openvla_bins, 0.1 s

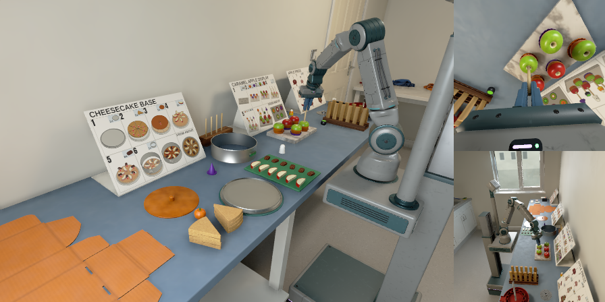R 424 -232 1493, -6 75 66, -99 2 -13, 7. Base. Camera 544, 3 -91 -42

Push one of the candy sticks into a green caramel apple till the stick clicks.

128 124 126 128 128 128 0 128 128 128
